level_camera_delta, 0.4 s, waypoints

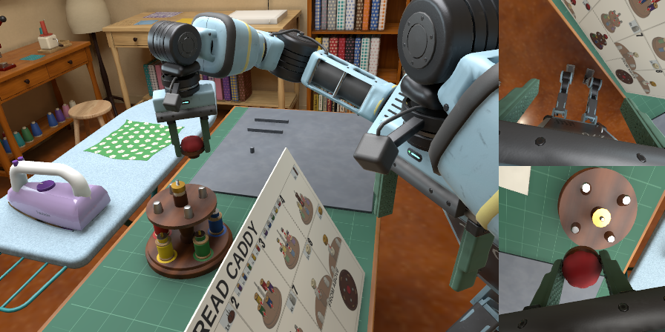R -140 370 700, 0 100 1, -98 0 -19, 47. L 159 292 319, 0 100 0, -34 0 94, 110. Base. Camera 592, -4 52 86, 100 7 0

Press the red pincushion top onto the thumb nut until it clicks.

R467512455500499501492 L500500500 B500500500
